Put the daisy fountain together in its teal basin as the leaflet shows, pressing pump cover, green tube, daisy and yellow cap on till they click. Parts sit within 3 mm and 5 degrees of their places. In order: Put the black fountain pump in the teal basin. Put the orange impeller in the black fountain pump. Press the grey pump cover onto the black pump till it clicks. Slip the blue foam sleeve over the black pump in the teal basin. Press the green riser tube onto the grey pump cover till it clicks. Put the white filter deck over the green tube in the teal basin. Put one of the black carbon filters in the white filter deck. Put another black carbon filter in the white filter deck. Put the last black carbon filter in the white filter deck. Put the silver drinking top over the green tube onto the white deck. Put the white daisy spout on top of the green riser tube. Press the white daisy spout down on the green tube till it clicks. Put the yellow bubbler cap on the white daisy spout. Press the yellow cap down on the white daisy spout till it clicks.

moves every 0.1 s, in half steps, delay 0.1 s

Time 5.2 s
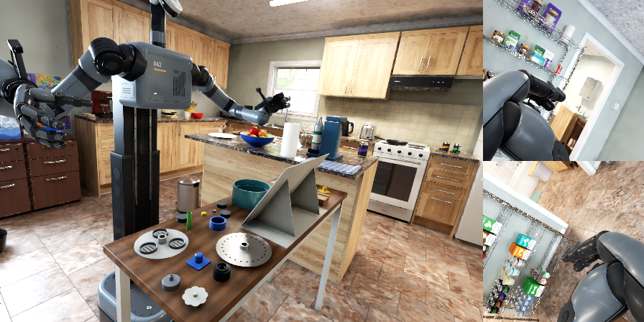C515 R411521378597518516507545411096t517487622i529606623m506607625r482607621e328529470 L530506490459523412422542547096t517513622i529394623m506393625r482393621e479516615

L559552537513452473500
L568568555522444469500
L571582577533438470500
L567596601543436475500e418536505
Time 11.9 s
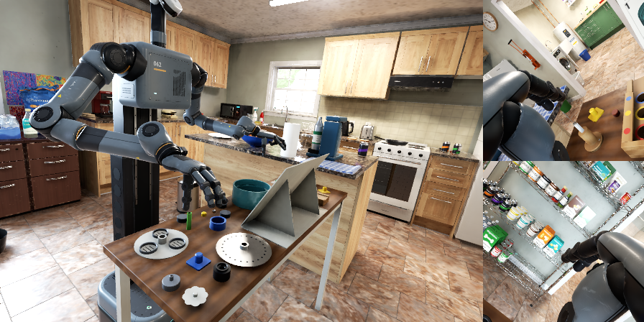C515 R483567383532591472577458451096t517487622i529606623m506607625r482606621e362533429 L551567570542591501410542512096t517513622i529394623m506393625r487460567e429533613

Rr505439466
Rr503453449
Rr501480457
hold
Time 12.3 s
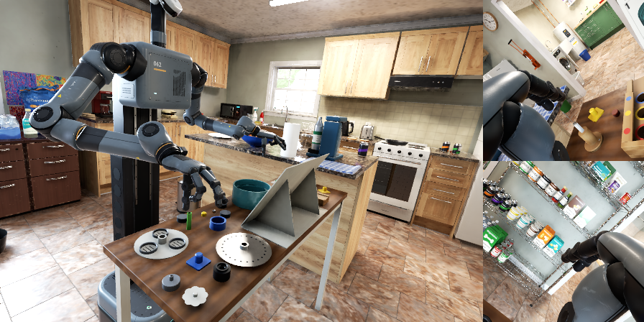C515 R483567383532591472577458451096t517487622i529606623m506607625r487540580e362533429 L551567570542591501410542512096t517513622i529394623m506393625r487460567e429533613

Rr500501493
R502500499t500501501i500499501m500498500
R509504502501494504500t500507502i499493501m500493500r500500499
R516510504505486509500t500511502i499488501m500488500
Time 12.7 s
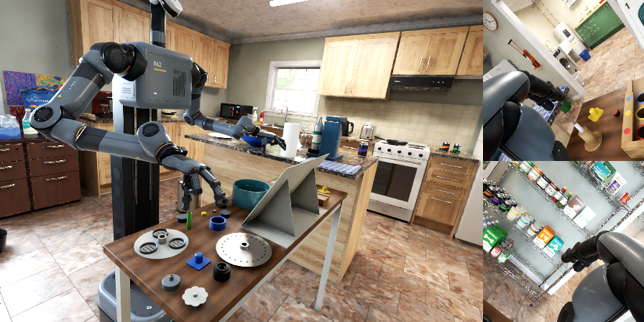C515 R483568383531591472577459452096t517488622i529604624m506606625r487541567e362533427 L551567570542591501410542512096t517513622i529394623m506393625r487460567e429533613

R528518504507474517500i499486500m500488500
R541526505511464524500t500511500i499489500m500488500
R545532505512458528500t500509500i500495500m500495500
R545534505513454530500t500503499i500498500m500495500
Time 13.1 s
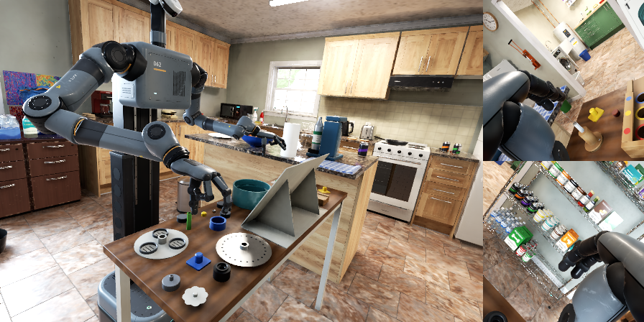C515 R490573384523596484591473468071t517502624i527588625m506590625r487540567e371519412 L551567570542591501410542512096t517513622i529394623m506393625r487460567e429533613

R538534503513456530500t500501500m500499500
R532532501512460526500t500504500i500496500m500497500r500500499
R523526502510468520500t500501500i500499500m500499500r500501500
R511518503506478515500t500504500i500498500m500498500r500501500
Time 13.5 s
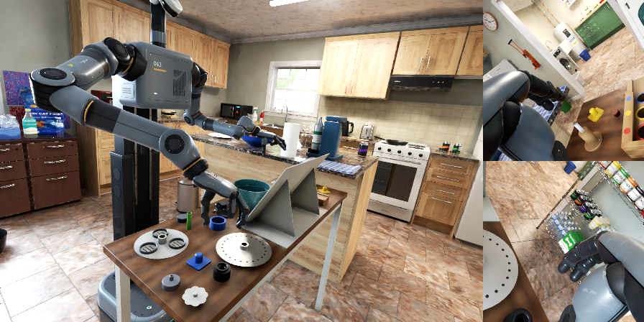C515 R498581385505600497600495498064t517506624i527586625m506587625r487540566e389506403 L551567570542591501410542512096t517513622i529394623m506393625r487460567e429533613

R503512503505488509500t499500500i500501500m500499500r500500501
Rm500501500
Rt500499500m500501500
R500498500i500501500
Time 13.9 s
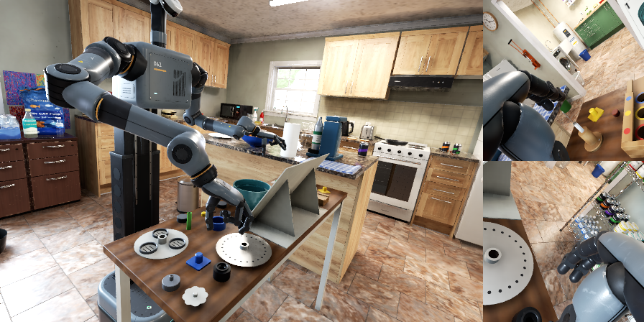C515 R498583386500600500600500505064t516507624i527586625m506587625r487540567e393505404 L551567570542591501410542512096t517513622i529394623m506393625r487460567e429533613

R500500500
R501518496500502500500
R500540494500506500500
R499558490498510501500
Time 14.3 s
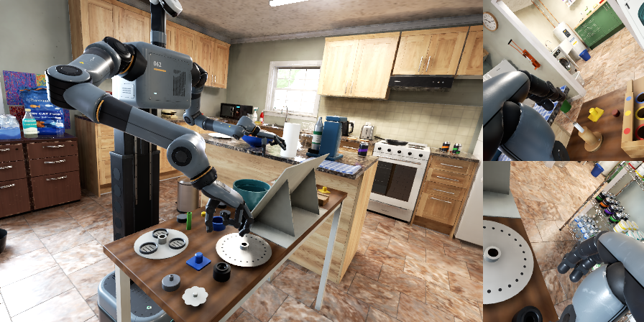C515 R498587385500600501600500503064t517506624i527587625m506587625r487540567e394508405 L551567570542591501410542512096t517513622i529394623m506393625r487460567e429533613

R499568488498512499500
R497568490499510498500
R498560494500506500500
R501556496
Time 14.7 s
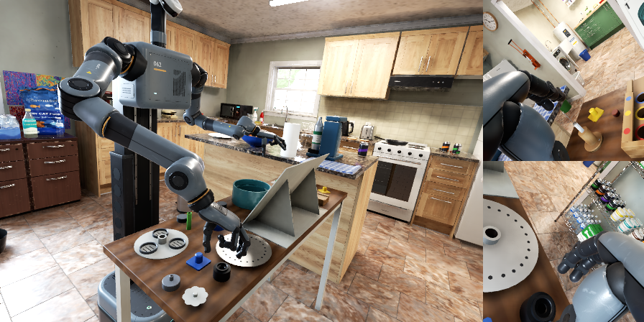C515 R498601383500600500600500496064t517506624i527587625m506587625r487540567e398514409 L551567570542591501410542512096t517513622i529394623m506393625r487460567e429533613

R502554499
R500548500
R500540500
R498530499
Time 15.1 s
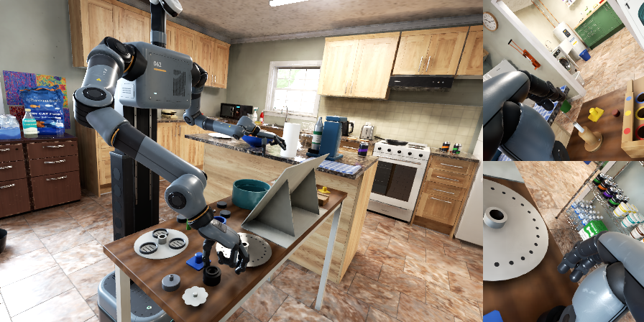C515 R499610383500600500600500496068t517503623i527587625m506587625r487540567e404518413 L550567570542591500410542512096t517513622i529394623m506393625r487460567e429533613

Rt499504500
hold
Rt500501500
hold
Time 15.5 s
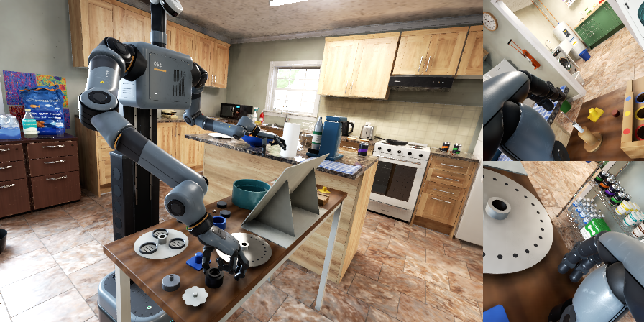C515 R498613382500600500600500496064t517507623i527587625m506587625r487540567e405519414 L551567569542591501410542512096t517513622i529394623m506393625r487460567e429533613

R499498502
R498492501
R498474501
R498458501
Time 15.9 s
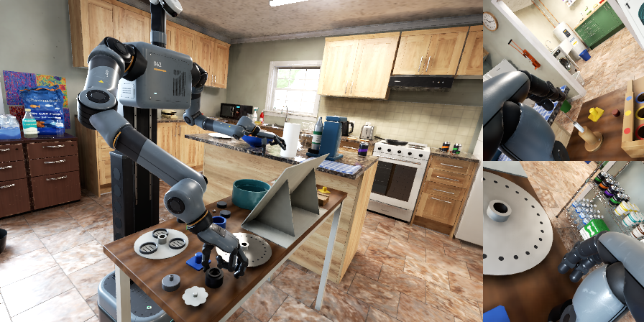C515 R498610383500600500600500496064t517507624i527587625m506587625r487540567e402518413 L551567570542591501410542512096t517513622i529394623m506393625r487460567e429533613

R499456502
R497466503499502498500
R499484502
hold
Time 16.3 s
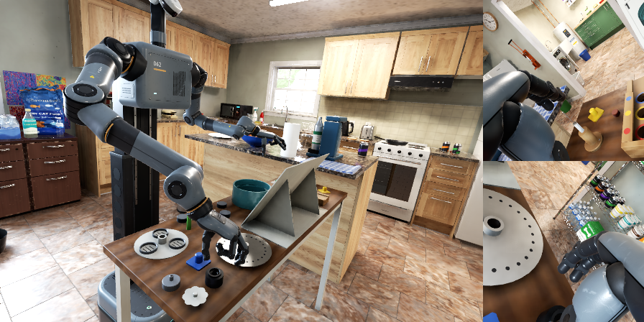C515 R497603383501600499600499495064t517507624i527587625m506587625r487540567e398516410 L551567570542591500410542512096t517513622i529394623m506393625r487460567e429533613

R502500499
hold
R496498495501502502500
R488496481502510501500
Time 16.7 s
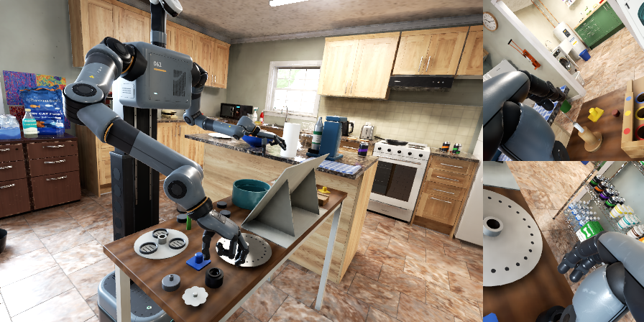C515 R497603383500600500600500494064t517507624i527587625m506587625r487540567e398516410 L551567570542591501410542512096t517513622i529394623m506393625r487460567e429533613

R483498470502516499500
R483504472500516500500
R486504479501514502500
R493502490
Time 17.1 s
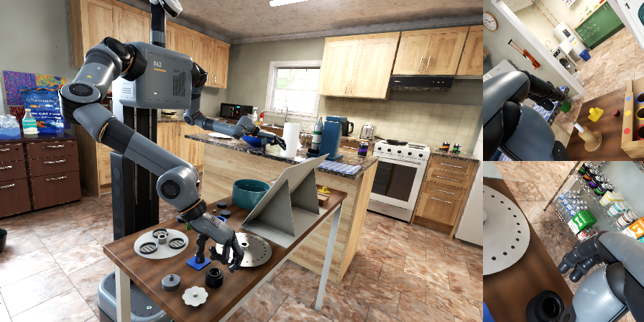C515 R494603377500600501599501483064t517507624i527587625m506587625r487540567e396516410 L551567570542591501410542512096t517513622i529394623m506393625r487460567e429533613

hold
hold
hold
R498520501499510498500
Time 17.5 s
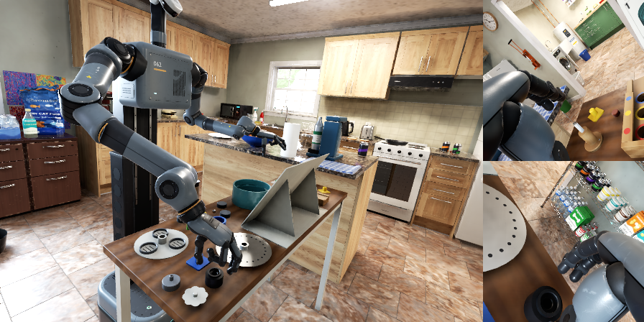C515 R494603377499600501598501482064t517507624i527587625m506587625r487540567e396516410 L551567570542591501410542512096t517513622i529394623m506393625r487460567e429533613

R499538502499518498500
R499544502498512499500e512524519
R501540502e518514513
R502524501500502500500
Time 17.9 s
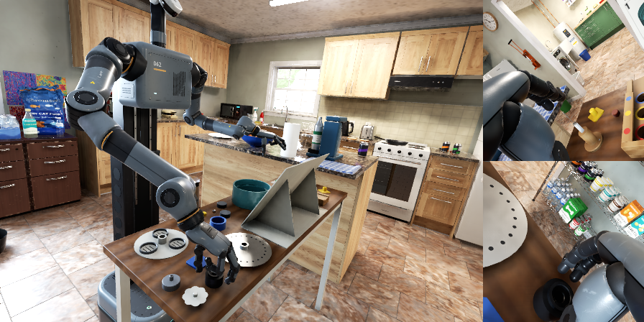C515 R494612377500600500597500474064t517507624i527587625m506587625r487540567e398521414 L551567570542591501410542512096t517513622i529394623m506393625r487460567e429533613

R500508500
hold
hold
Rt500503500i500497500m500497500
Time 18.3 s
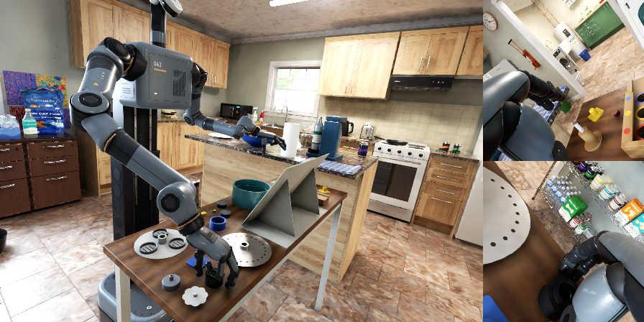C515 R494613377500600500596500473064t517507624i527587625m506587625r487540567e399521414 L551567570542591501410542512096t517513622i529394623m506393625r487460567e429533613

Rt500509500i499491500m500492500
Rt500512500i499488500m500488500
Rt500511500i499488500m500488500
Rt500510500i499489500m500488500
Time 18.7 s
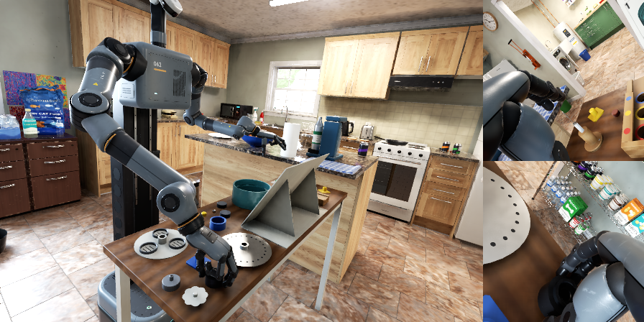C515 R494613377500600500596500473042t517518624i526575625m506575625r487540567e399521414 L551567570542591501410542512096t517513622i529394623m506393625r487460567e429533613

Rt500497500i500501500m500495500
Rt500502499i500499499m500500499r500500499
Rt501510498i500496499m500498498r500500497
Rt501515498i499493499m500496498
Rt501515498m500494499r500500497
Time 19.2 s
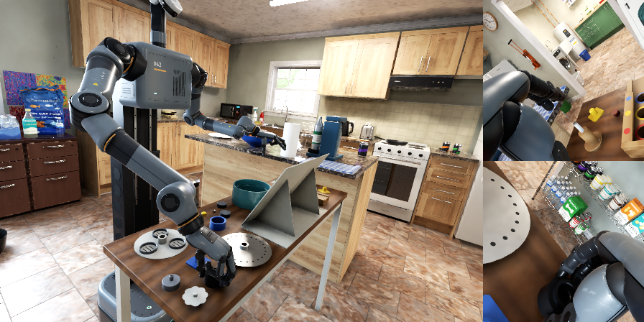C515 R494613377500600500596500473039t517518623i526574625m506573624r487540565e399521414 L551567570542591501410542512096t517513622i529394623m506393625r487460567e429533613

Ri499493499r500500497
Rt501515497i499490498m500492498r500500497
Rr500500497
Rr500500497
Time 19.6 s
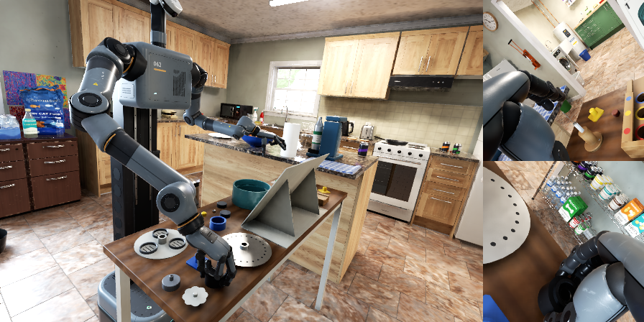C515 R494613377500600500596500473038t516519623i526574625m506573625r487540561e399521414 L551567570542591501410542512096t517513622i529394623m506393625r487460567e429533613

hold
R501498502t502516497r500501497
R500486508
R501470518
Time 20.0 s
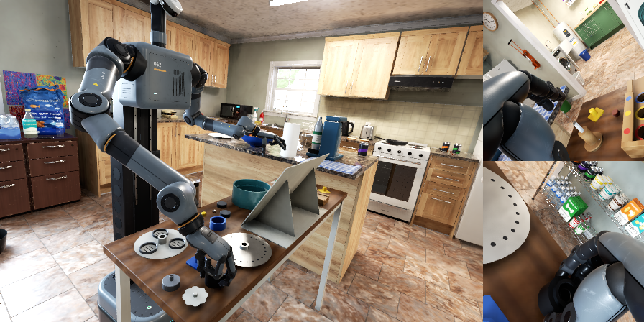C515 R494613377500600500596500473038t516519623i526573624m506573625r487541558e398521414 L551567570542591501410542512096t517513622i529394623m506393625r487460567e429533613

R501444537r500501499
R503420553
R506410569500498500500
R510410583500496500500
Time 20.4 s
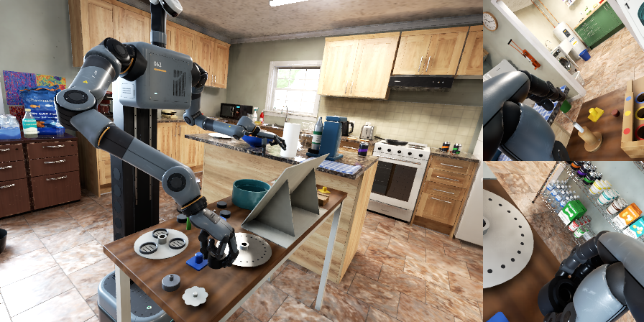C515 R494599386500600500596500473038t517519623i526573624m506573625r487542557e388519411 L551567570542591501410542512096t517513622i529394623m506393625r487460567e429533613

R519428599500492500500
R526450611501486502500
R533470620502484501500
R533484621502484499500e531518514
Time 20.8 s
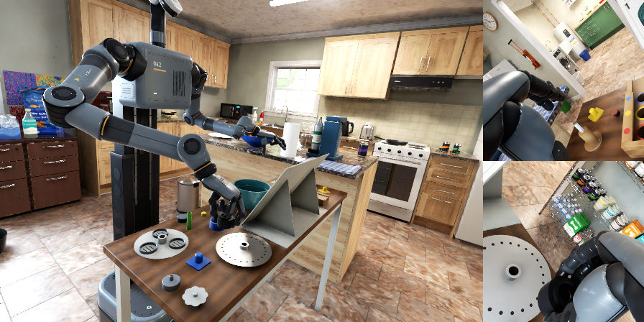C515 R499585409500600499598500481038t517519623i526573624m506573625r486542557e387520411 L551567570542591501410542512096t517513622i529394623m506393625r487460567e429533613

R530490625500484500500
R530486623500486500500
R528486623502486499500
R524486624502488499500
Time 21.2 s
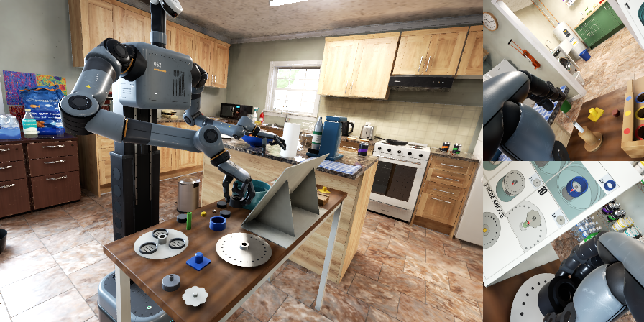C515 R506582436500600500600500492038t517519623i526573624m506573625r486542557e395526417 L551567570542591501410542512096t517513622i529394623m506393625r487460567e429533613

R524486624500488500500
R524488624500488500500e554516536
R521490623500486500500
R520494625500484500500
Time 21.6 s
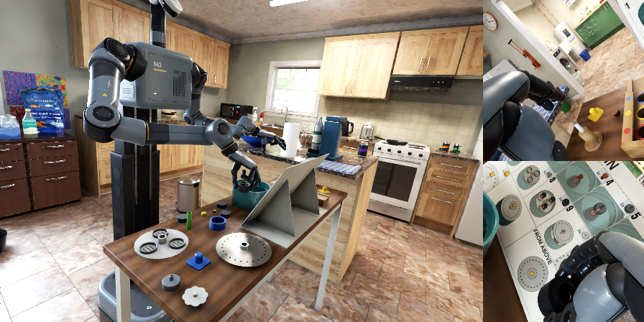C515 R511579464501600500600499501038t517519623i526573624m506573624r486542557e407530425 L551567570542591501410542512096t517513622i529394623m506393625r487460567e429533613

R519504624500486500500
R518516620500486500500
R517532601502488499500
R515548581502492499500
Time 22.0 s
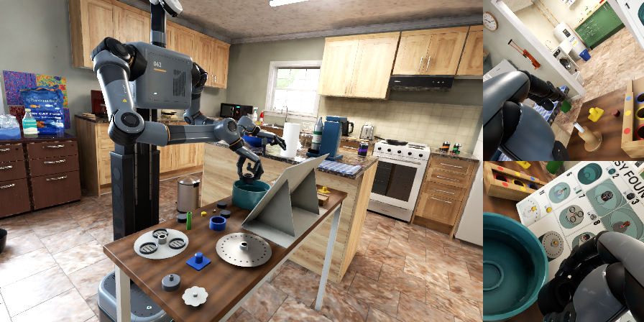C515 R516581491500600500599500512038t517519623i526573624m506573624r486542557e417534438 L551567570542591501410542512096t517513622i529394623m506393625r487460567e429533613

R514562563e525510551
R513570550500498500500e520508548
R513574544
R513570538
